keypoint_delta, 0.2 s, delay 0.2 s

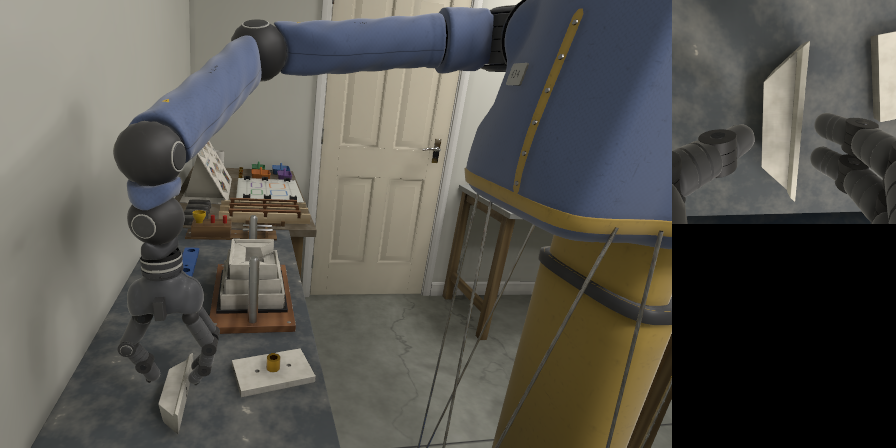R -226 483 597, 6 100 1, 99 -6 16, 47, tips 0 -36 176, 15 34 178, -15 34 178. Camera 551, 3 33 94, 100 -9 0

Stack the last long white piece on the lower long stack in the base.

R500531501500500499500501499t500500500i500500500m500501500
